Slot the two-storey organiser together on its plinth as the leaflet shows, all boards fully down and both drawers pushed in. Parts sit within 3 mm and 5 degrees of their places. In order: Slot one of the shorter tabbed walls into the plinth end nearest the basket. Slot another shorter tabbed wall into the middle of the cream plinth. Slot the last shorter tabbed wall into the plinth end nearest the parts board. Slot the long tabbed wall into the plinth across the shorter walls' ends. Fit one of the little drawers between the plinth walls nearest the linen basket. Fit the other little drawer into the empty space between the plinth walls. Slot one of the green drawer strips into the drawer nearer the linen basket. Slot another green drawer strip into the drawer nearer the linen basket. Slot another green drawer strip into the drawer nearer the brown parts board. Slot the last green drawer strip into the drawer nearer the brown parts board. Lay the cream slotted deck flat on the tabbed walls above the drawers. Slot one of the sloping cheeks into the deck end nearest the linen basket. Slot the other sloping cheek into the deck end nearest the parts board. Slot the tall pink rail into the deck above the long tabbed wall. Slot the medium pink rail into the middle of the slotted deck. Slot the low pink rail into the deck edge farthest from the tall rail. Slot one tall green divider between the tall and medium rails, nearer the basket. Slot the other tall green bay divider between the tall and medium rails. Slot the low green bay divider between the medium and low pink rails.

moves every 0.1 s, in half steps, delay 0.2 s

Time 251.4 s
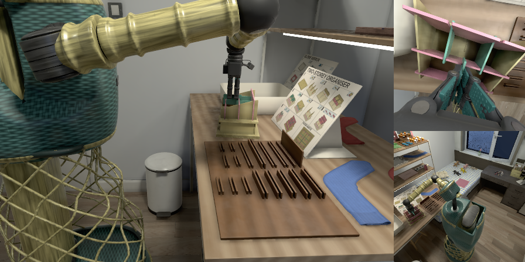C522 R541580553499600500488500401003e536496435

R498524499
R500516500
R500508500
hold
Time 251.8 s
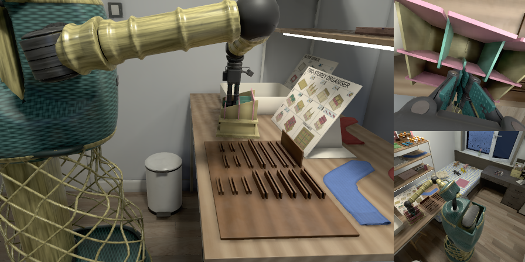C522 R541586553499600500488500401003e537499436

hold
R500500500500500500516
hold
hold
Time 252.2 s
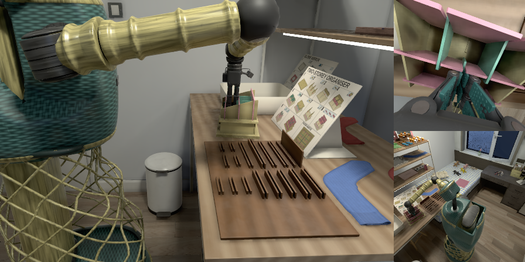C522 R541587553499600500488500401003e537499436

hold
R499490502
R499474502
R497454500
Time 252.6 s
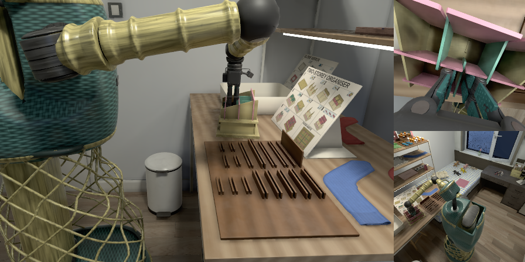C522 R541587553499600500488500401022e537499436

R496434499
R486420501500500500540
R468414505500500500540
R442424507499500502540
